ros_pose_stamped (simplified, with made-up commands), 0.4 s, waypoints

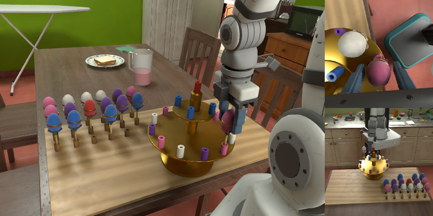R 267 -209 220, -5 -11 -99, -87 50 -1, 52. Base. Camera 77 297 535, 55 -68 -49, -75 -66 7
pose: {position: {x: 0.2670, y: -0.2087, z: 0.2195}, orientation: {x: 0.501, y: -0.864, z: 0.036, w: 0.050}}
gripper: {position: 0.0524}
base: {forward: 0.0000, left: 0.0000, turn_left: 0.000}

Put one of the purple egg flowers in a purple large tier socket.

pose: {position: {x: 0.2766, y: -0.2087, z: 0.2863}, orientation: {x: 0.516, y: -0.855, z: 0.037, w: 0.049}}
base: {forward: 0.0002, left: 0.0000, turn_left: 0.000}
